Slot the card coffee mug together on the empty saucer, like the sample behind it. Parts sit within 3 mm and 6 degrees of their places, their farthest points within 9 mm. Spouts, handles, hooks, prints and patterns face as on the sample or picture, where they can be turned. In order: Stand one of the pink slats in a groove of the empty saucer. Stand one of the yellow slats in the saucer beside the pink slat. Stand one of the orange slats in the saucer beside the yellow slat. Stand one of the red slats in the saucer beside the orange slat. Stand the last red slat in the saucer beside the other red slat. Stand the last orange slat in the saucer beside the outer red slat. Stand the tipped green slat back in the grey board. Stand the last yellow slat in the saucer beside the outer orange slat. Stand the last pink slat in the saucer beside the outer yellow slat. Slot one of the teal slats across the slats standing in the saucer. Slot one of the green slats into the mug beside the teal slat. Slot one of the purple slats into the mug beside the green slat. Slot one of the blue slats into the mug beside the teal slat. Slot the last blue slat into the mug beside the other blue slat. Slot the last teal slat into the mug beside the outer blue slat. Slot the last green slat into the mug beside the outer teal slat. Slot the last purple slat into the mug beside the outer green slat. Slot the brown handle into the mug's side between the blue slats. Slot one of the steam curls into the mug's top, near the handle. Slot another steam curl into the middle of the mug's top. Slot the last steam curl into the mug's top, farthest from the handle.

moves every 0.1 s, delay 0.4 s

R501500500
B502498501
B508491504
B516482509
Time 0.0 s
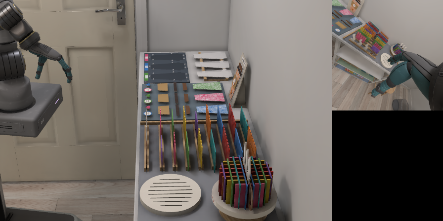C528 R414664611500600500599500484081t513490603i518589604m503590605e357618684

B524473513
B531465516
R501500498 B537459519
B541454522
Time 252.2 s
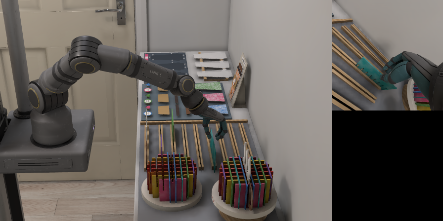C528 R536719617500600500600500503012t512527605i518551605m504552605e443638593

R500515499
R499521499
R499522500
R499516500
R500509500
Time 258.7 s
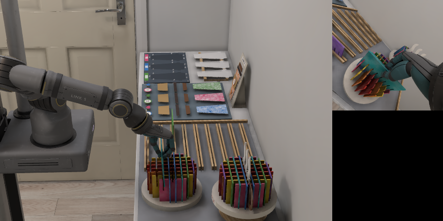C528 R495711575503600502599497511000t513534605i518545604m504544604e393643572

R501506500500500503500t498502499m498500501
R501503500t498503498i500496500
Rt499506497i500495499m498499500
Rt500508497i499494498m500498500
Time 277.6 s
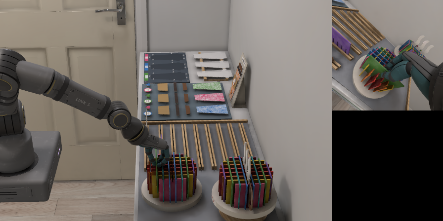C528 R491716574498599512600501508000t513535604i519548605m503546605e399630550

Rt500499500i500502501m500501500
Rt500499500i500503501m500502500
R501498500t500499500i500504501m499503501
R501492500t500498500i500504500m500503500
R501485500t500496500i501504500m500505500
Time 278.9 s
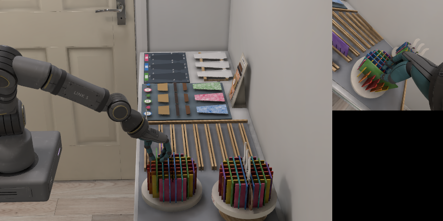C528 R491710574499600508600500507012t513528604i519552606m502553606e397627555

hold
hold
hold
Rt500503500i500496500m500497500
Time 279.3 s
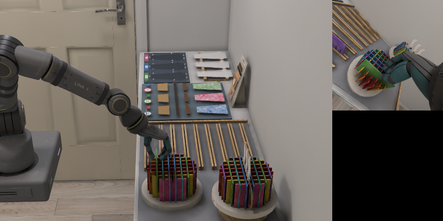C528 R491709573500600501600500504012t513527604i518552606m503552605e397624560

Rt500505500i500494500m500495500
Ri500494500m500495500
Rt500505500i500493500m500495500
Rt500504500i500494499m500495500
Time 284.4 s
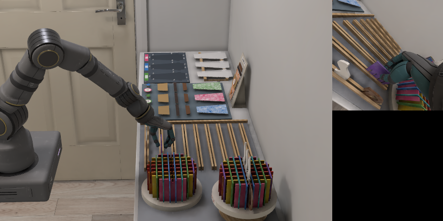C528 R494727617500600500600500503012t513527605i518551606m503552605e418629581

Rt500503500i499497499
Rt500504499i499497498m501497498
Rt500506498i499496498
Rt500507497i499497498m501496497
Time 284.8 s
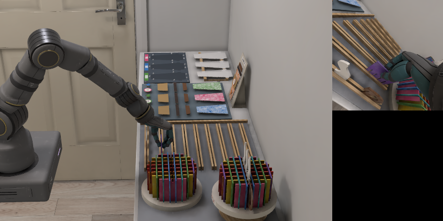C528 R494727617500600500600500503000t513532605i518544605m503545604e418629581

Rt500507497i500496498m500495497
Rt500508496
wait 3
R500491499
R500480499
R500465499
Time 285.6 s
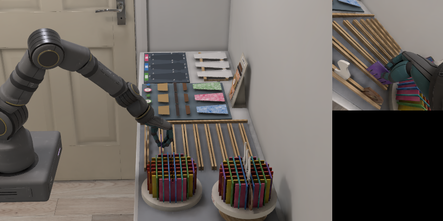C528 R494727617500600500600500503000t512532604i518544604m504544603e418629581

R500453500
R500443500e472486493
R499439498
R494446485
R488460470
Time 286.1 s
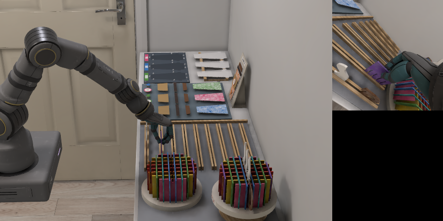C528 R494718617500600500600500502000t512532604i518544604m504543603e413626580

R486477453
R487490441500499500500
R490497434
R491499431e480496500
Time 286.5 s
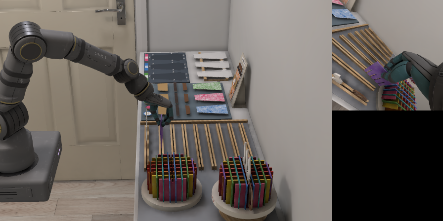C528 R493701613500600500600500503000t512532604i518544604m504543603e402621579

R492500432e486498494
R492500436
R493500447
R495500460
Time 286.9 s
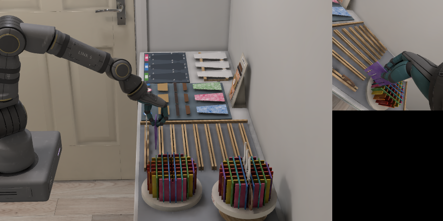C528 R489699597500600500600500503000t512532604i518544604m504543603e393619580

R497500476
hold
hold
hold
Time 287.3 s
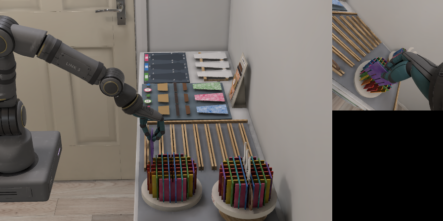C528 R487699579500600500600500504000t512532604i518544604m504543603e390619576

hold
R500501499499498498500
R499502500499496497500
R499504500499495496500
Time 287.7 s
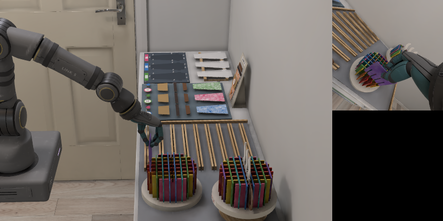C528 R487699574500600500600500504000t512532604i518544604m504543603e390619575

R499505500499495496500
R500505500
R500503500500498498500
hold
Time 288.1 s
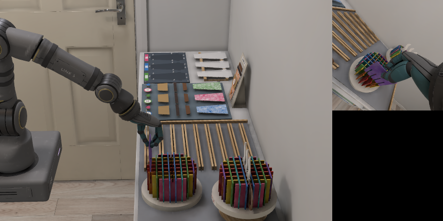C528 R486699574503600499600497507000t512532604i518544604m504543603e389619574

hold
hold
hold
R500501499
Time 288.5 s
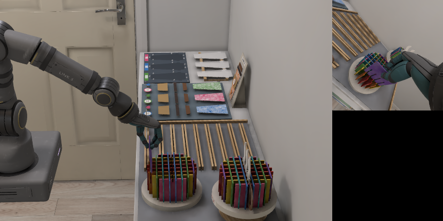C528 R486701574506600499599495510000t512532604i518544604m504543603e388619572

R500502499
R500506499
R501510500
R501514500
R501518500
R500519499
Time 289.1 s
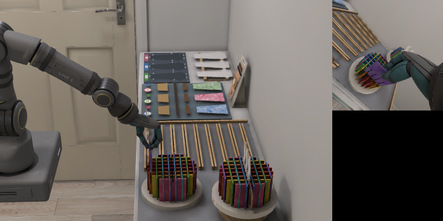C528 R486702574506600499599494510000t512532604i518544604m504543603e389619571

R500519500
R500514500
hold
hold
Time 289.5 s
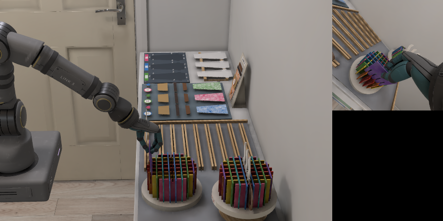C528 R486707574506600499599494510000t512532604i518544604m504543603e391620570

hold
hold
R500502499500500499500
R499504500500499498500
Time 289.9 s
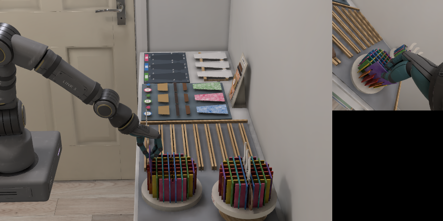C528 R486709574506600499599494510000t512532604i518544604m504543603e393621569

R499507500
R500510500
R501511499499500501500
R502510499499500504500
R502508499499500506500
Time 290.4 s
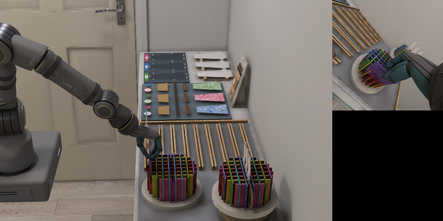C528 R486710574507600499599493510000t512532604i518544604m504543603e393621569

R502507500500500507500
R503508500500500508500
R503508500500500507500t500502501i500500501m500502502
Rt500503502m500504504
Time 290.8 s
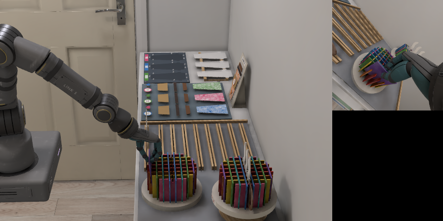C528 R486713574505600499599495510000t512532604i518544604m504543603e395621569

R502505499500500503500t501506501i500499501m500505504
R501501499t501508499
Rt501509497m500499499
Ri500497498
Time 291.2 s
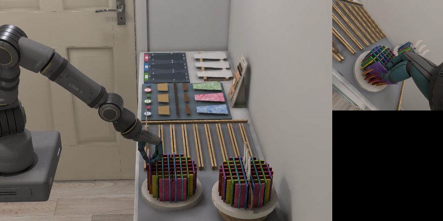C528 R487715574497600498599503511001t512531605i518544605m504544604e398622568

hold
R501501500
R501503500
R501505500
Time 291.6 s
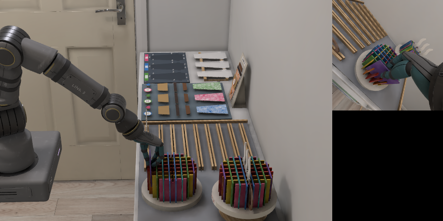C528 R487715574496600498599504511000t512533605i518545605m504546605e399622568

R501504500499500502500
R501502500498500502500
hold
hold
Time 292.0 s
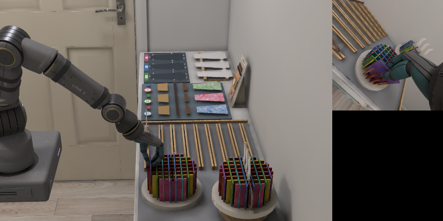C528 R487716574496600498599504511000t512533605i518545605m504545605e399622568

R501500500500500501500
hold
hold
hold
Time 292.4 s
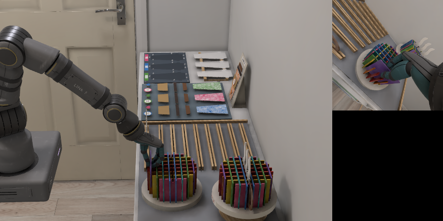C528 R487716574495600497599506510000t512533605i518545605m504545605e400622569

Rt500500499i500499499m500499499
Rt500500499i500499500
Rt500499500i500501500m500501500
R500498500m500502500
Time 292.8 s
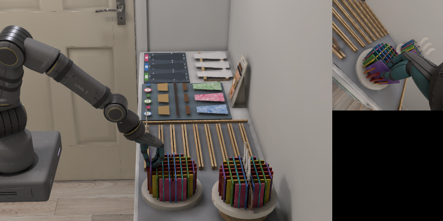C528 R487716574494600497599506510000t512532605i518545604m504545605e400622569

R500492500t500499500i500502500m500503500
R500485500t500498500i500503500m500503500
R500480499t500494500i500506500m500506501
R500478499500501499500t500495500i500504501m500504501
R500483497501503498500t500497500
R500489496502504496500
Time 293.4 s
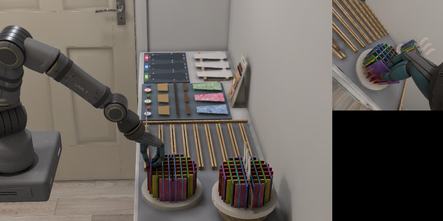C528 R487714574494600497599506510004t512530605i518547605m504548604e399622570

R500494496503505496500
R500496496503505496500t501501500
R500498497502504497500
hold
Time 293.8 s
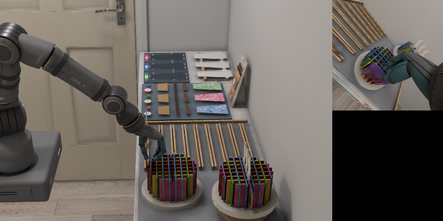C528 R487709574495600497599505509013t512526605i518551606m504551605e396620572

hold
hold
hold
Rt500507500i500494500m500495500
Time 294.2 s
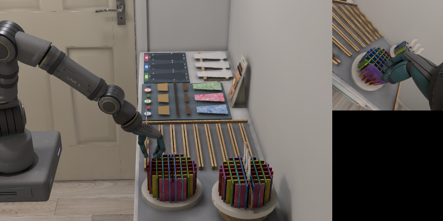C528 R487708573500600500600500504012t513527605i518551606m504551605e394620573

hold
Rt500507500i499493500m500495500
Rt500506499i499494499m500495500
Rm500495500
Rm500499500
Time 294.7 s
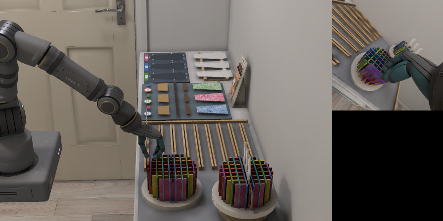C528 R487708573500600500600500504004t513531605i518548606m504548605e394620573

R501502500t500503499i500497499
R501507500
R501512500
R500515500
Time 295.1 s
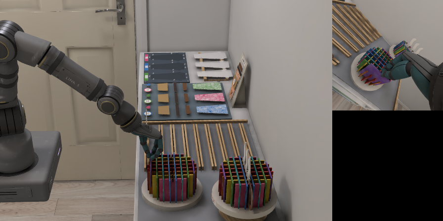C528 R487708573500600500600500504000t513535605i517544606m504543606e394620573

R500516500
R500518500
R500517500
R500517500
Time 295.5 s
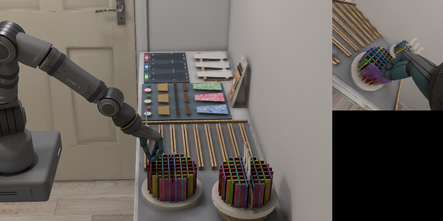C528 R487710573500600500600500503000t512535605i518543606m504545605e396620572

R500514499
hold
hold
hold
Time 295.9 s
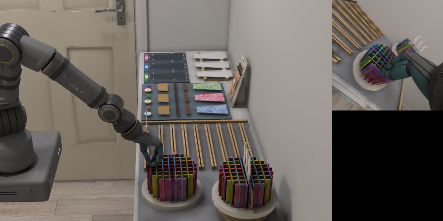C528 R487716573500600500600500504000t512535605i518543606m504545605e398622570

hold
R500495501
R500487504502500501500t501500500i500500499m500502500
R498479517506500500500t500495500i500505500m500505500
R497477532511500500500t500492500i500509500m500507500
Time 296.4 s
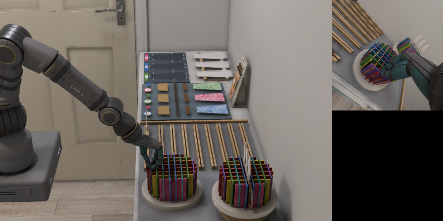C528 R487717573500600500600500504000t512535605i518543606m504544605e399622570

R494487546516500500500i500507500
R494499554519500501500
R494512557520500500500
R493522557520500501500
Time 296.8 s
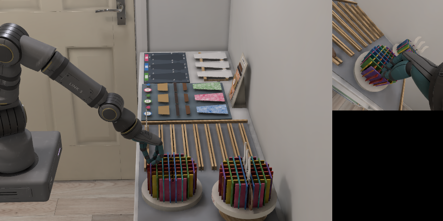C528 R486711579500600507600500503006t512530605i518549605m504550605e396621571

R493527554519500500500
R494527549518501501500
R495523540515501500500
R496517530511500500500
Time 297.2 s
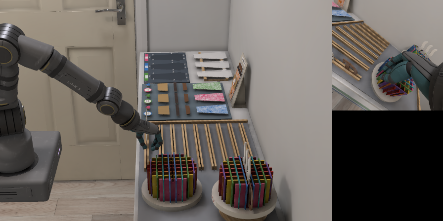C528 R484715597499596527600500503011t512527605i518551605m504552605e397622568

R498510518
R499505509503500500500
hold
hold
